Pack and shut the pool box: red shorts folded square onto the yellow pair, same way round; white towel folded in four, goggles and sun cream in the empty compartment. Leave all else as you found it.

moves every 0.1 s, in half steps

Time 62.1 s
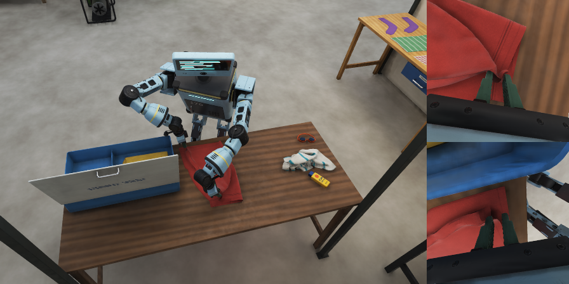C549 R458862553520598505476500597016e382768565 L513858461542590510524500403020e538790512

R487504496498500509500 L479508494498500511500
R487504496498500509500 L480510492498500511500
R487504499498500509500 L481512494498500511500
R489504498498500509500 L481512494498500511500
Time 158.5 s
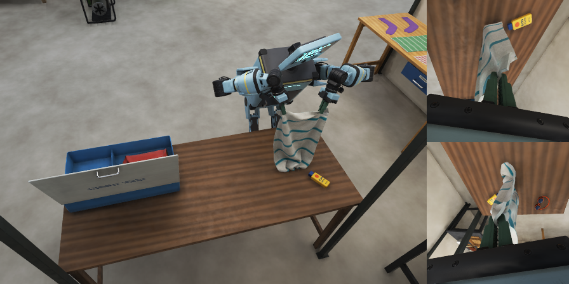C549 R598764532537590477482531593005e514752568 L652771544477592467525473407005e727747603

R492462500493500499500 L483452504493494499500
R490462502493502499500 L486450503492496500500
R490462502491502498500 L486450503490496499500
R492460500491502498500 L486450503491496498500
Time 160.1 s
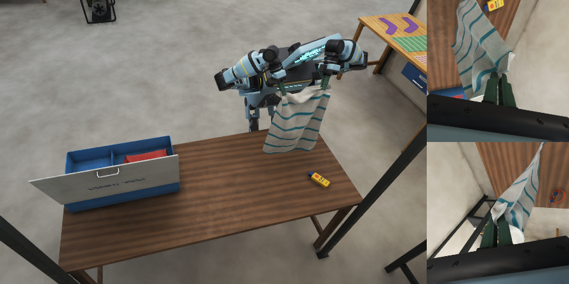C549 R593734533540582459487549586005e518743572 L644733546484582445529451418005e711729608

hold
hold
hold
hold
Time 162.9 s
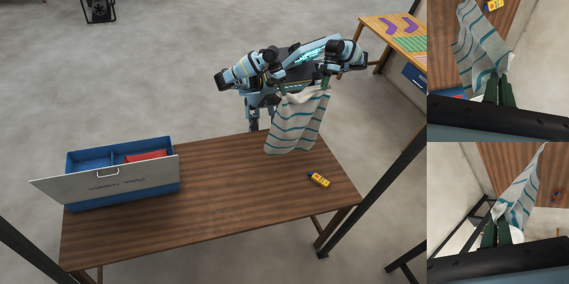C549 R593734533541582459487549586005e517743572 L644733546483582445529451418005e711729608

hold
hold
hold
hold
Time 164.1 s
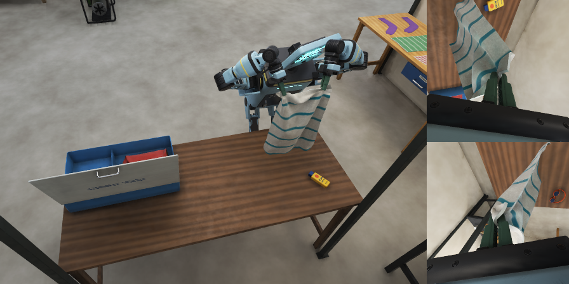C549 R593734533541582459487549586005e517743572 L644733546483582445529451418005e711729608

hold
hold
hold
hold
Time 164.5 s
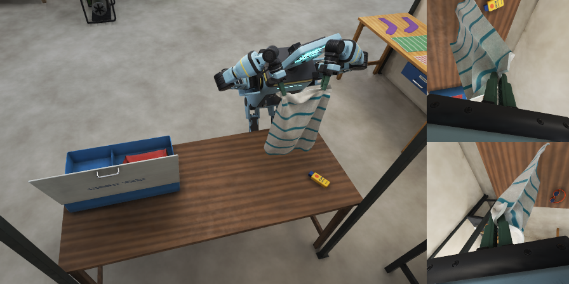C549 R593734533541582459487549586005e517743572 L644733546483582445529451418005e711729608

hold
hold
hold
hold
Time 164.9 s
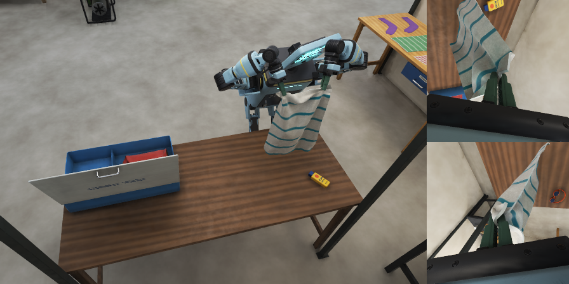C549 R593734533541582459487549586005e517743572 L644733546483582445529451418005e711729608

hold
hold
hold
hold
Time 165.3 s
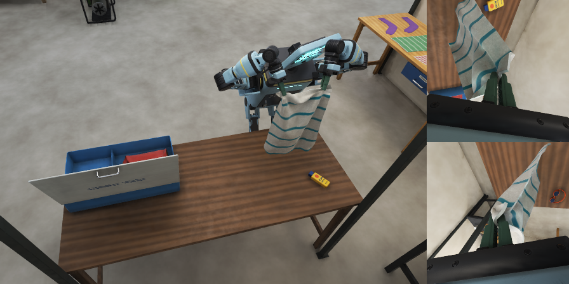C549 R593734533541582459487549586005e517743572 L644733546483582445529451418005e711729608

hold
hold
hold
hold
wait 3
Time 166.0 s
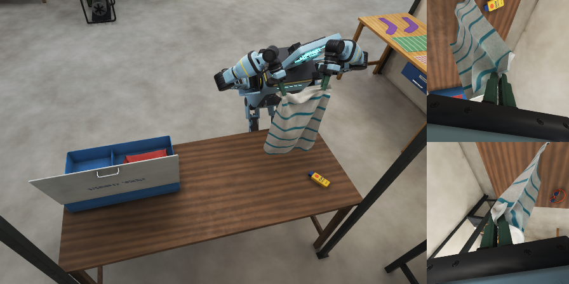C549 R593734533541582459487549586005e517743572 L644733546483582445529451418005e711729608

hold
hold
hold
hold
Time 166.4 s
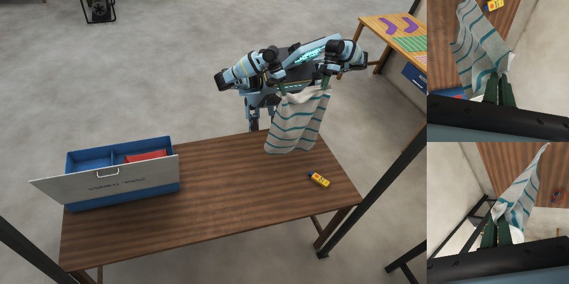C549 R593734533541582459487549586005e517743572 L644733546483582445529451418005e711729608

hold
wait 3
B499497500
B498492500
B497488500
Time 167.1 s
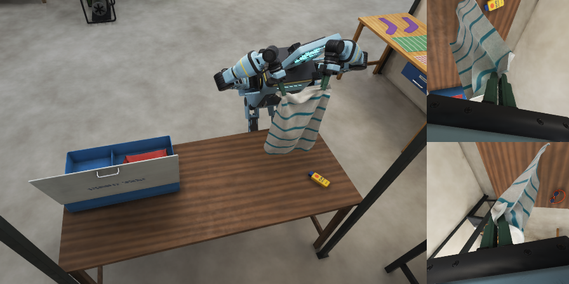C549 R592734533540582459487549586005e516743572 L644734546483582445529451418005e710729608

B496483500
B495479500
L500498500500500500500 B495475500
B494472500
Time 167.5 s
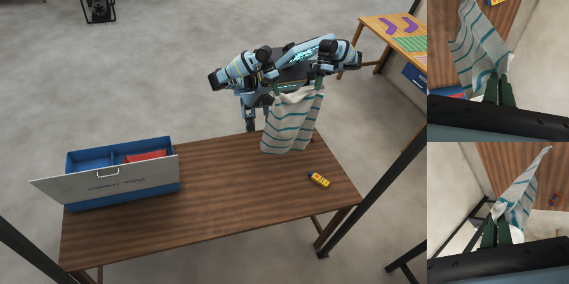C549 R583734533541582459487549586005e507743572 L634733546483582445529451418005e701729608

B493469500
B492466499
B492465499
L497500500 B491464500
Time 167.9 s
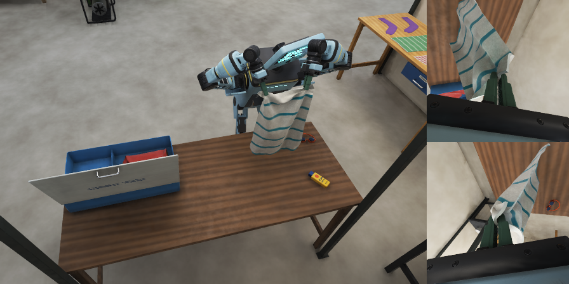C549 R567734533541582459487549586005e492743571 L619733545483582445529451418005e686729607

B491463500
B491463500
B492463500
B492464500
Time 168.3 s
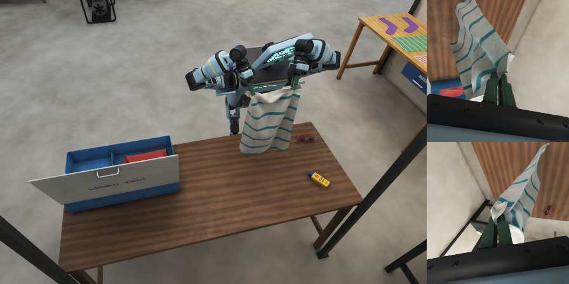C549 R551734533541582459487549586005e475743571 L603733545483582445529451418005e670729607

B492465499
B492468499
B493471500
B494474500
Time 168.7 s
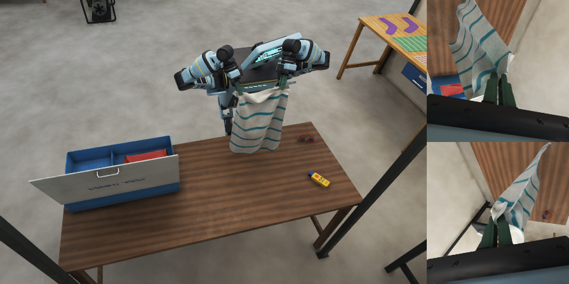C549 R536734532541582459487549586005e461743571 L587733545483582445529451418005e655729606

B495477500
B496482500
B497486500
B498491500
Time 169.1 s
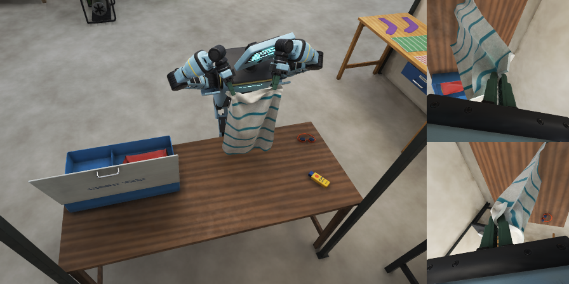C549 R527734532541582459487549586005e452743571 L579733544483582445529451418005e646729606

B499495500
hold
hold
hold
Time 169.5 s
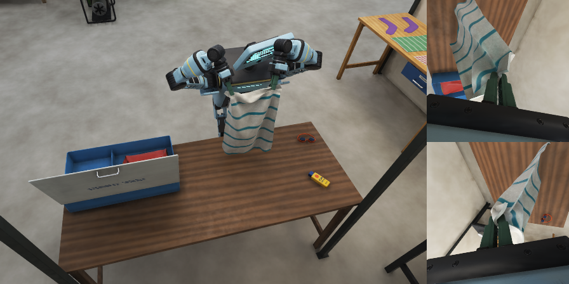C549 R526734532541582459487549586005e451743571 L578733544483582445529451418005e645729606

hold
hold
hold
hold
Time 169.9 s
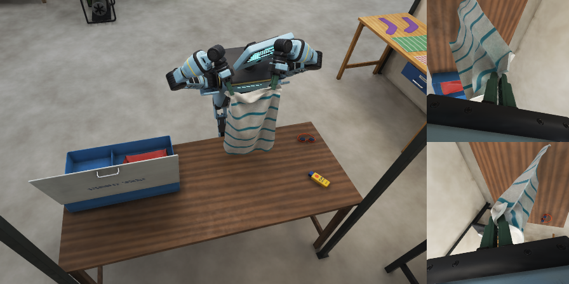C549 R526734532541582459487549586005e451743571 L578733544483582445529451418005e645729606

hold
R502500504 L502500504
R508502524504500501500 L509502522503500500500
R516502545507498501500 L517502543507500501500
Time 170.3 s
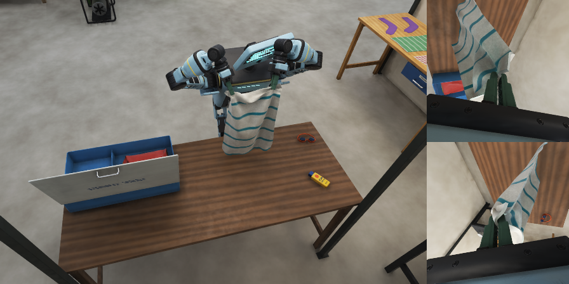C549 R527734534540582460487548587005e451743571 L579734546483583446529452417005e646729607

R522504553509498502500 L522502553509502502500
R521506552510498504500 L522504553509502502500
R519510547510498504500 L519508547509502502500
R515510543510498501500 L515510543510502501500
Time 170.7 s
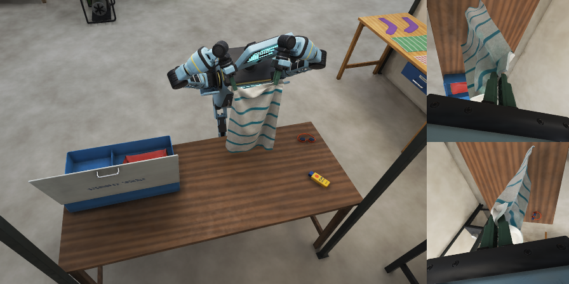C549 R531735545539586466485542589005e453740571 L583735557481585451528457414005e653730610

R513512542510498501500 L514512540511500502500
R511514538511498502500 L513514539511500502500
R511516535510498504500 L513516536511502502500
R508516532510498504500 L511516532509502502500
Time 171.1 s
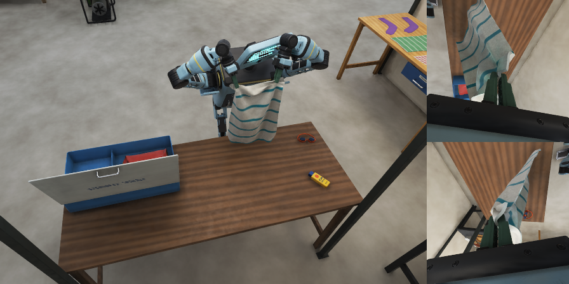C549 R534738553538588473483536592004e454740571 L586738566479588458528464411005e658732612

R505516530511498502500e499496504 L508516529509502502500
R504518525511500502500 L505516527511502502500
R501520523510500501500 L502518524511502502500
R499522518509498502500 L502520521510502501500
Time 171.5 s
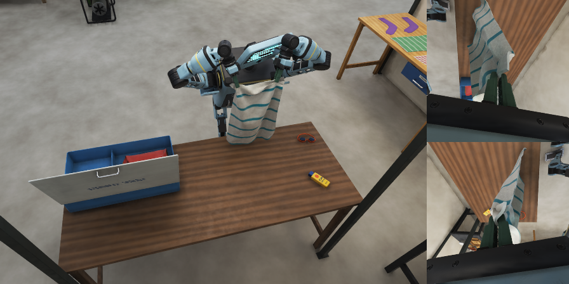C549 R535742559536591480482528594004e453740571 L588742572477591464528471408005e661734613

R498524514509498502500 L501524517509502502500
R498532514509498502500 L498528514509500502500
R498538511507498501500 L498536511507500501500e513510501
R495540509507498501500 L499540510507502501500e516514501
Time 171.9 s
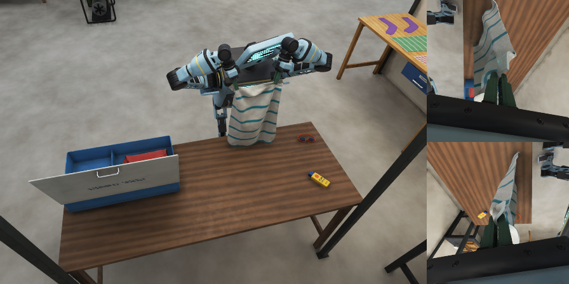C549 R535749562535592485480523595004e451743570 L588748575476592470527476407005e664736613

R497538503 L500540506506502503500e514518497
R501536496504500501500 L500536500504500501500e511518494
R504532484504500501500 L502532489504500501500e508518491
R505530477504500501500 L505532480504502501500e507518490
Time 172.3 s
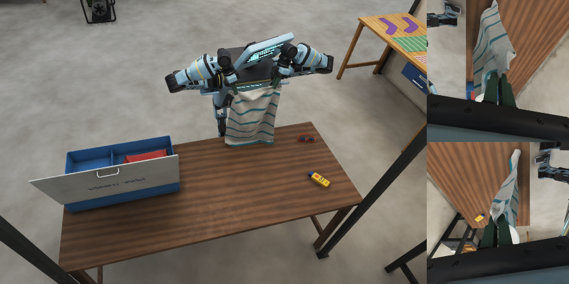C549 R535757561535593488479520596004e449747569 L588756575475593473527480406005e667740612

R507530471504500501500 L507532471504502501500
R509528470504500501500 L509530470504500501500
R507526471 L509526470
R506526473 L507526471503500500500
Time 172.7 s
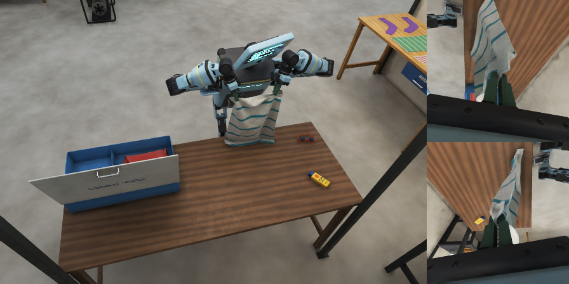C549 R536763555534594491479517596004e450750566 L589762568474593475527482405005e668744609

R506524473 L506524473
R506524470500500503500 L506524473
R507524469 L509524470
R509522470 L509524470
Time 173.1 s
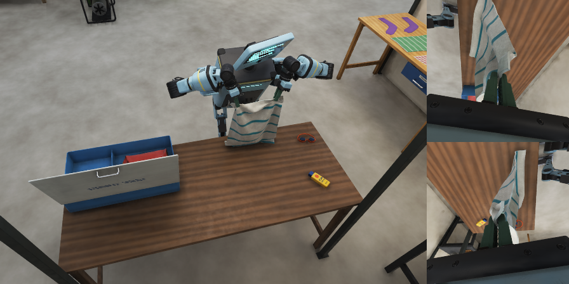C549 R538768548533594491479517596004e452753564 L591768562475594476527483405005e668748607

R509520470 L509522470501500499500
R507522469e505506494 L507522469
R507522469 L507522469
R507520469 L509522467
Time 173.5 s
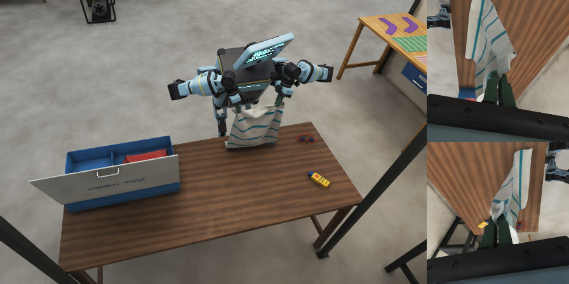C549 R539773541533594491479517596004e453755562 L593772555475594477526483405005e668751604

R509522470 L510522468
R507522469 L509522470
R507522469499500501500 L507522469500500497500
R507522469 L506524470e495504493
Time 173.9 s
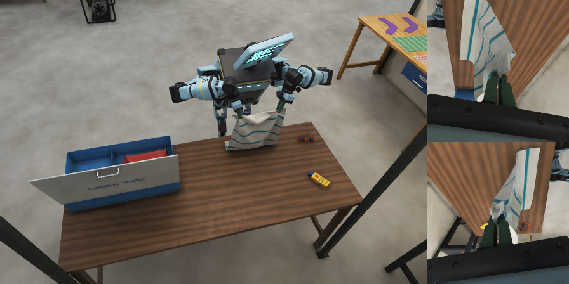C549 R541778535533594490479517596004e455757560 L594777548476594476526483405005e667754602

R507524469 L509524470
R509522470 L509522470
R509524470 L509524470
R506522470499500501500 L509524470499500499500
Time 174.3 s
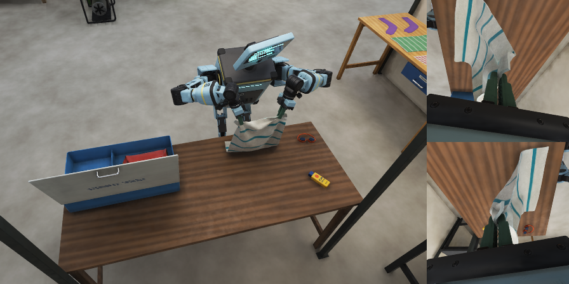C549 R543783528533594490479518596004e457760558 L596782542476594476526483405005e666756600

R506524470 L509522470
R509522470 L507522469
R509522470 L506524470
R507524469 L509524470499498499500
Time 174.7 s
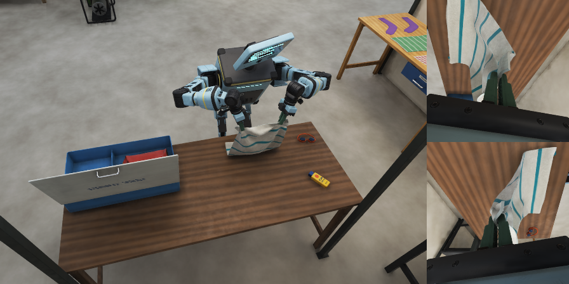C549 R544788521532594489479518596004e460762556 L598787535477594476526482405005e665759598

R506524470497502500500 L509524470
R506522470 L507522471
R507522471 L507522471
R509524470e515504492 L509524470
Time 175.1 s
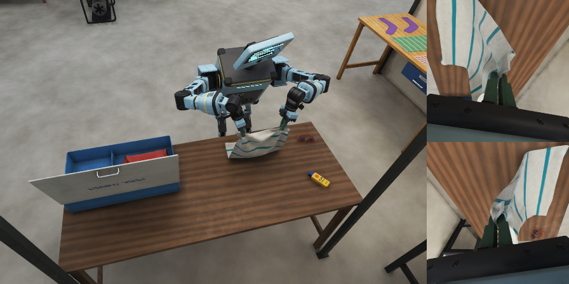C549 R546793515532594488479519596004e462764554 L599792528477594475527481406005e664762595

R509524470499500501500 L507526469499500499500
R506522470 L509524470
R506524470 L507524471
R507524471499500499500 L507524471
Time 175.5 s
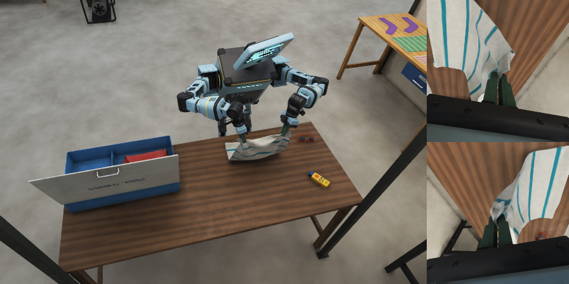C549 R548798508531594488479520596004e465766552 L601798522478594474527480406005e662765593

R507524471497500500500 L507524471499500499500
R507524471 L507524471
R507524471497500500500 L507524471499500499500
R506524470 L507524471496500499500
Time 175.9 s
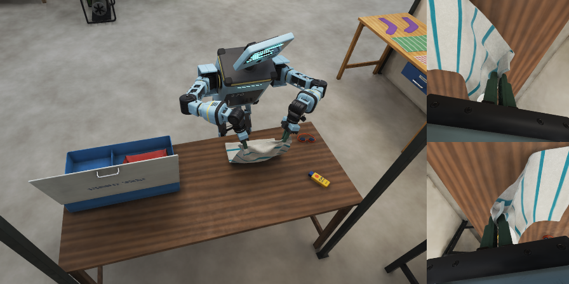C549 R549803502532594486479521595004e468769550 L603803515479594473527479406005e659768590

R506526470497502500500 L507526471
R507524471496502499500 L509526470497498497500
R509524470496500499500 L509526470
R507526471497500500500 L507526471496500499500
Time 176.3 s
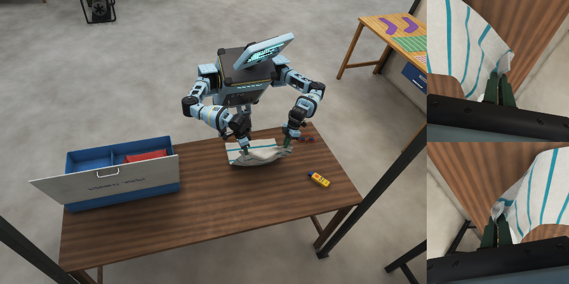C549 R551809495532593484480524595004e471772549 L604808509480594471527477407005e657771588

R507526471497500500500 L507526471
R507526471496500499500 L507524471496500499500
R506526470494502500500 L507524471
R507524471 L507526471496498499500
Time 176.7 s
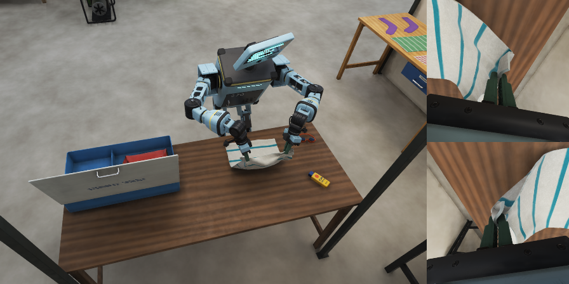C549 R552814489532593481480526595004e475774547 L606814502481593469527474407005e654774586

R509524473497500500500 L507526471
R507526471496500499500 L509528473497500497500
R507526471 L507528471497500497500
R504526472496500499500 L507526471496500499500
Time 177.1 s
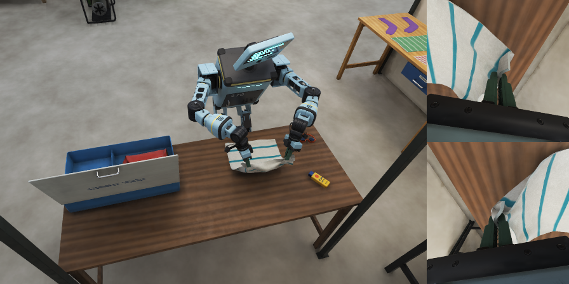C549 R554820483532592479481528594004e480778546 L607820496482593467527472408005e650778584

R506526473494500500500 L507526471496500499500
R507524474 L507526474496500499500
R505516483497502500500 L504516484
hold
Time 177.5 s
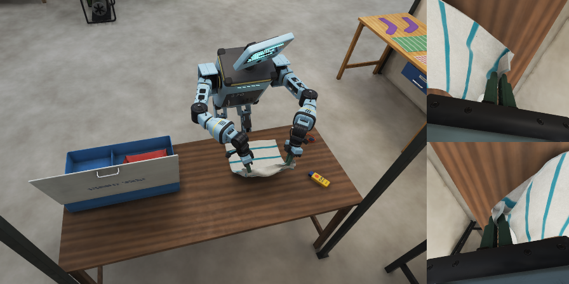C549 R555825478532592477481530593004e483780545 L609825491482592465527470408005e647781582

hold
L499498501499498499500
hold
hold
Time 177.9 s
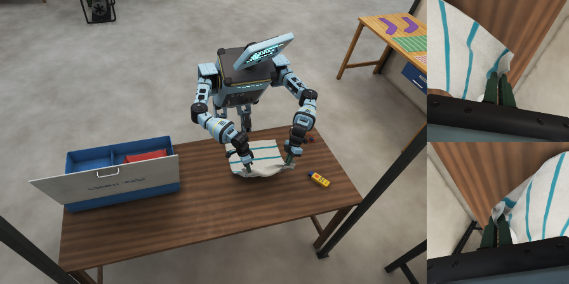C549 R555825478532592476481531593004e483780545 L609825491483592464527470409005e647780582

hold
hold
hold
R495496517 L498494517500502500500
R492492536503502500500 L497490533501504501500
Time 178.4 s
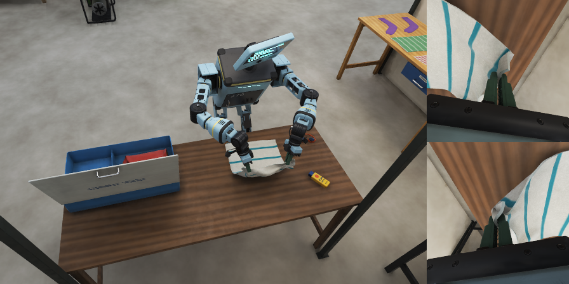C549 R555824480532592476481530593004e482780546 L608824493483592465527470408005e648780583

R490488543504502501500e465486509 L496488540504504501500
R492490544504502501500e469484507 L495490541e529486516
R492494541504502501500 L495494541504502501500
R492496541 L496496540504504501500
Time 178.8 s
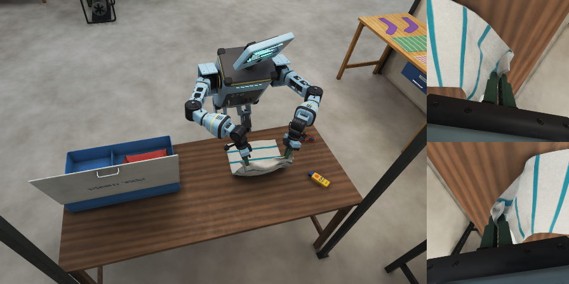C549 R553822489531593479483528595004e475777547 L607822502481593468525473407005e655778586

R492500541504502501500 L496500540504504501500
R492500541 L496498540
R492502541503502500500 L496502540503502500500
R490504543 L496506540
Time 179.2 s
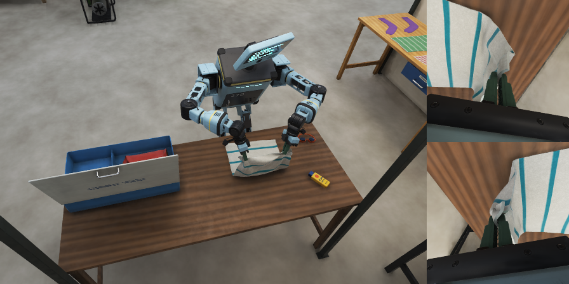C549 R551823498530593480484526595004e469777549 L607823511480593470523475406005e661777590

R493506543503500500500 L496508540
R495508541 L497508538501502501500
R495510541503502500500 L497510538
R493512543 L496510540
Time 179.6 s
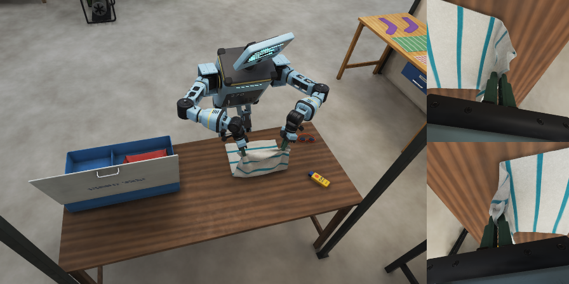C549 R550825507530593481484525596004e463777551 L606825520480593470523475406005e667778594

R493512540e482494508 L497512538501502499500
R494512538500502500500e482496508 L496514537
R494512538e483500506 L494514536500502500500e516498515
R494516538499502501500 L496516534499502499500
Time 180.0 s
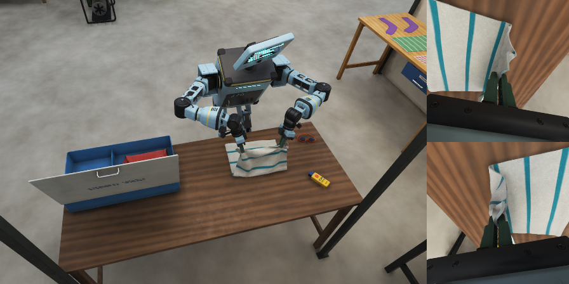C549 R548827516530593480485525596004e459777552 L605828527480593470522475406005e671779597

R494518538 L496518534499502499500
R493520537500502500500 L497522535499502499500
R494520536500502500500 L497520533499502499500
R494522536499502501500 L496522534499502499500
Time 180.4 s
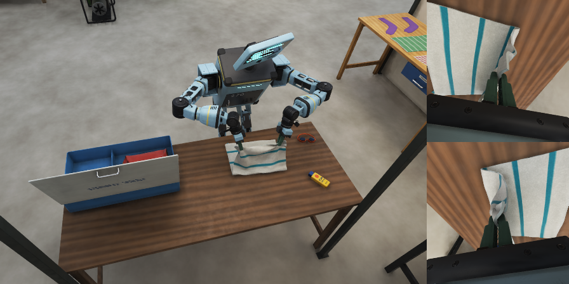C549 R547832524529593479486526596004e456778554 L604832535481593470521473406005e674780600

R494522536 L496524534499502499500
R494522536497502500500 L494524533499504499500
R494524536497502500500 L496522531499502499500
R493524534497502500500 L496522531497500497500
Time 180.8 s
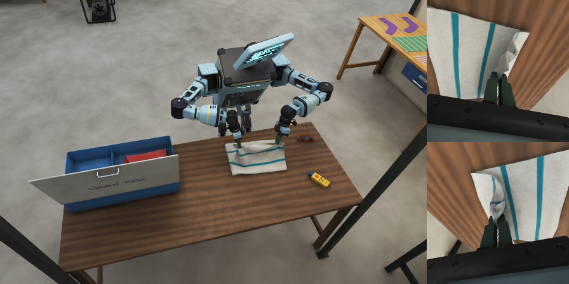C549 R546837532528593477487528595004e454780555 L603837542481593468519472406005e677782603

R494522533497502500500 L496524531
R494524533497502500500 L496524531497500497500
R494526533496502502500e493506502 L497524530496500499500
R494526530e493506502 L496524528496500499500
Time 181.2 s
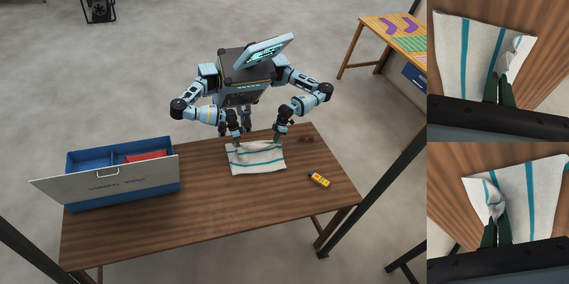C549 R544842539528592474488530595004e452783555 L602843549482592466520469407005e679785605

R494526530496500499500e494510503 L494526530
R494528530496500499500 L494526530497500497500e504508504
R494528530496502502500 L496526528494500497500e506506505
R494526527496502502500 L497522524e503510506
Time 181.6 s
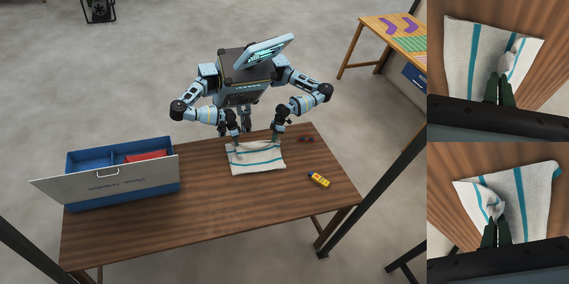C549 R543848545527592471489533594004e452785556 L601848555484592463519467408005e680787606

R497516519 L498516517
R499506507
hold
hold
L501500499499500499500
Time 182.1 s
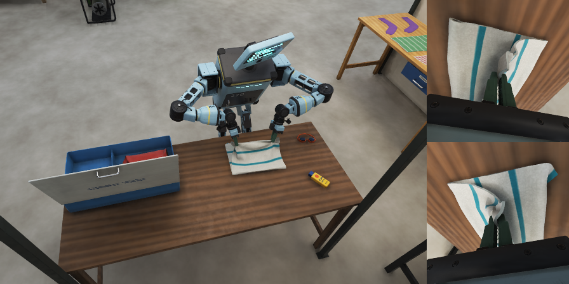C549 R543850547527592470489534593004e452787556 L601850556484592463519467408005e680788606

hold
R501492496 L500492497
R502472489501500499500 L501470493501500501500
R502454483503498500500 L504452487504500501500
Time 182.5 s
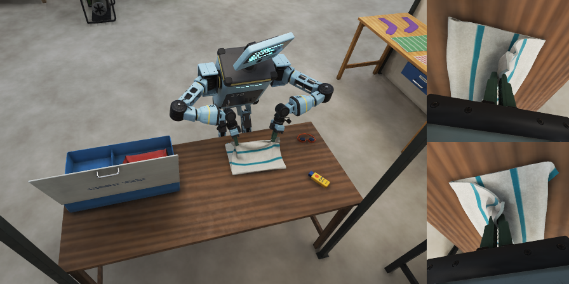C549 R543847545528592471488533594004e452785556 L601847555484592463520467408005e680787606

R501448482503498500500 L504448487
R502448483503498500500 L502446489503500500500
R501448487504498501500 L502448489504498501500
R500448489504498501500 L502448491e497468500
